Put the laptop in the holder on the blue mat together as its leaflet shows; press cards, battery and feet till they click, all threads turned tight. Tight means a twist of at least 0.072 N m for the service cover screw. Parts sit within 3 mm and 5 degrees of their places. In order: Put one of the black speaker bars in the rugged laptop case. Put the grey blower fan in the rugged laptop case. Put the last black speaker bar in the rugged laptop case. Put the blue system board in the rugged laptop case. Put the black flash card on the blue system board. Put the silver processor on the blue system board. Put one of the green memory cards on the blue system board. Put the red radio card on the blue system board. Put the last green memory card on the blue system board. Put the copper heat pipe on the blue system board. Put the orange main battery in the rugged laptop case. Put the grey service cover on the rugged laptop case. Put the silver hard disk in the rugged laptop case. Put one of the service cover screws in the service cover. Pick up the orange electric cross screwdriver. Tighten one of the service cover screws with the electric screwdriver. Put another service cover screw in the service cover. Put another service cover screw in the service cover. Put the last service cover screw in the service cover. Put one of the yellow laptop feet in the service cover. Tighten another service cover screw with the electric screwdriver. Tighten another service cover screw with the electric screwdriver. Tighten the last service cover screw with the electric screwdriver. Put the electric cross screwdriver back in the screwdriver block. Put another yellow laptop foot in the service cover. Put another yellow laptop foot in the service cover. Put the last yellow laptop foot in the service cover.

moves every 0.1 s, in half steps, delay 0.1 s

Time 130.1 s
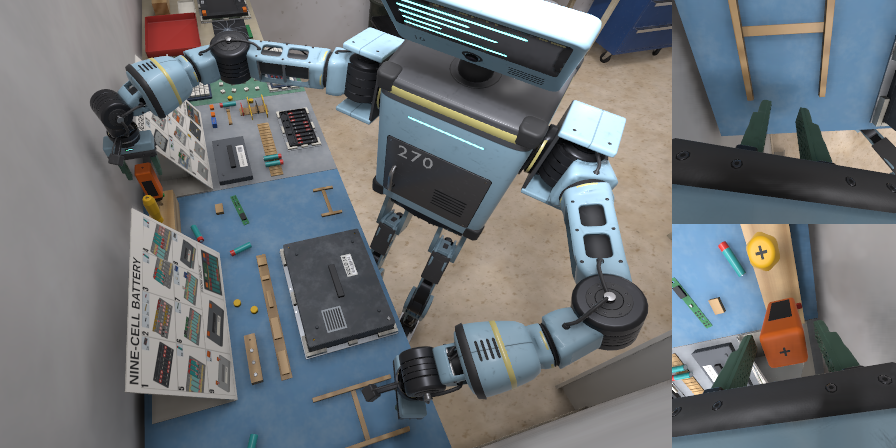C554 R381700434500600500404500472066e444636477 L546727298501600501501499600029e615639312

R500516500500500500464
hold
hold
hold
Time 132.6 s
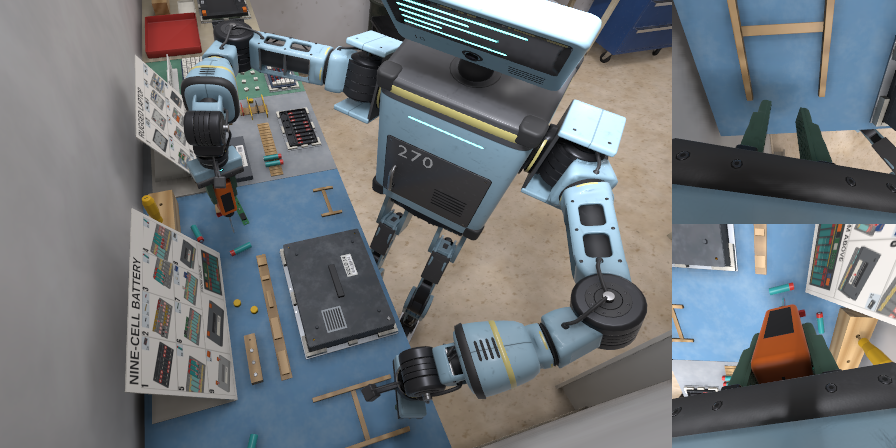C554 R444685404499600500417499445042e446631483 L546727298501600501501499600029e615639312

R605506408501482497500
R600504404499482498500e498484386
R595504408500484500500e507484385
R588506412498486501500e515488386
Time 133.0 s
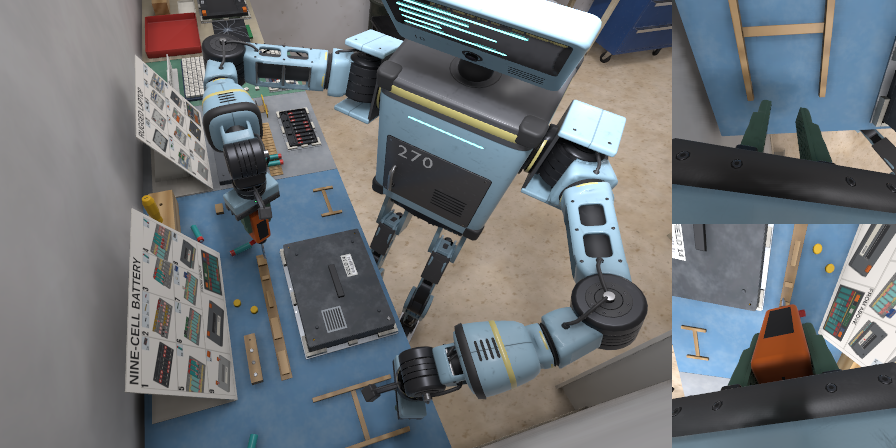C554 R466686384500600500425500434042e444628460 L546727298501600501501499600029e615639312

R574506427497488499500e519494406
R547506454499492498500e514498442
R523502477499496498500
R507500493500498500500
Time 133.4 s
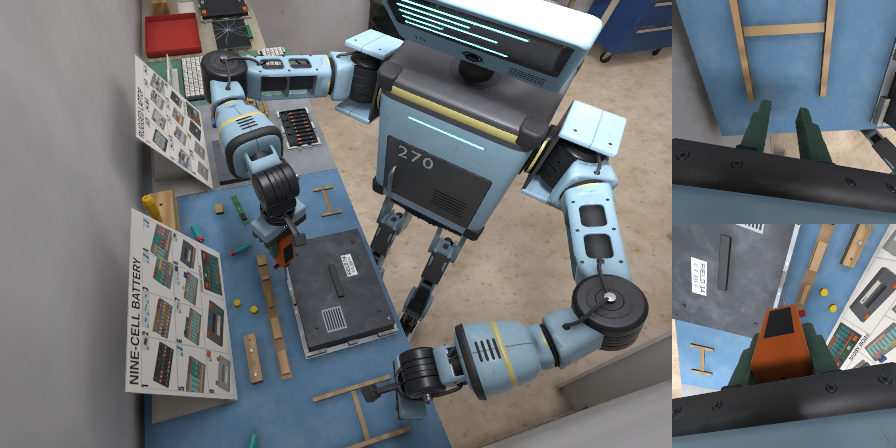C554 R480688370500600500430500428042e447626440 L546727298501600501501499600029e615639312

hold
R500498500
hold
B500500498
B501501491
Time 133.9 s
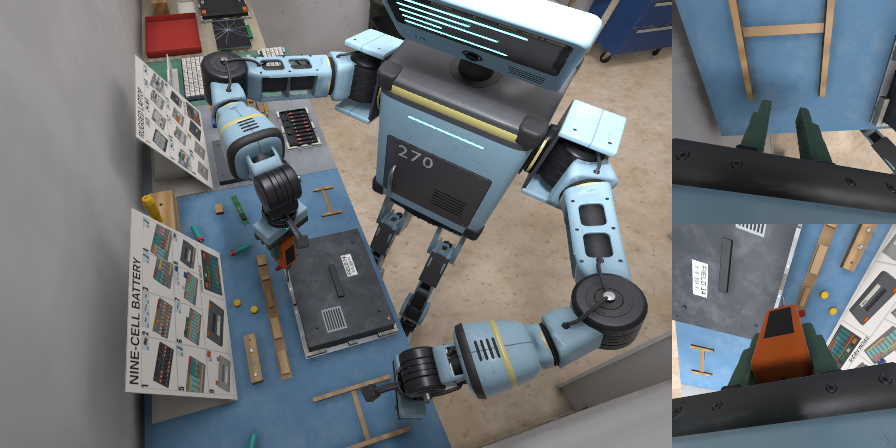C554 R481688370500600500431500428042e448626439 L546727298501600501501499600029e615639312

B501502479
B502504466
B503505455
B503506446
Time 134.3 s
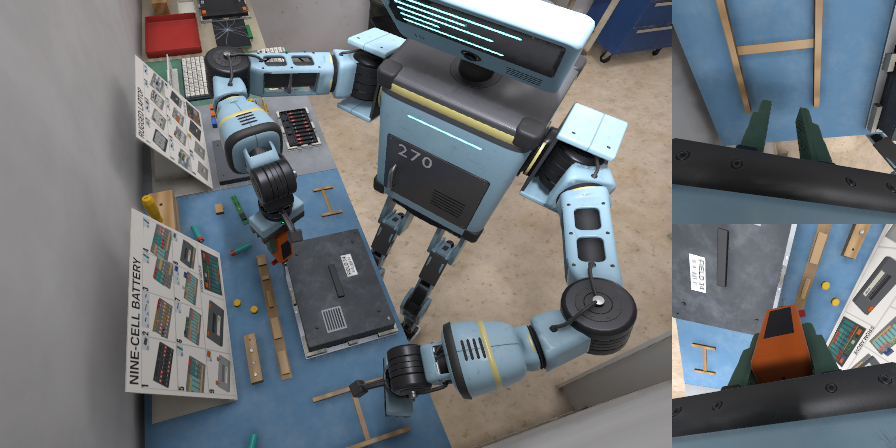C554 R477688375500600500427500432042e449626446 L539727300501600501507499600029e608639309

B504507438
B504507431
B504507427
B505508425
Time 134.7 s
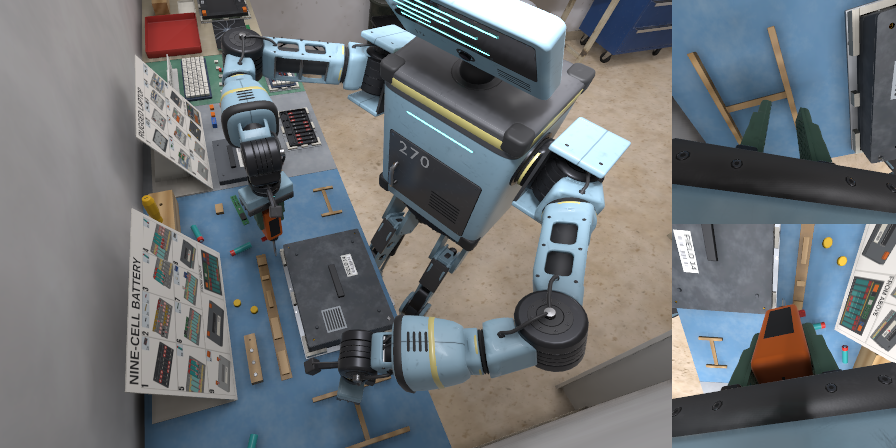C554 R470688392500600500415500447042e455626467 L516727307501600501525499597029e586639303

B505508425
B505508427
B504507432
B504506438
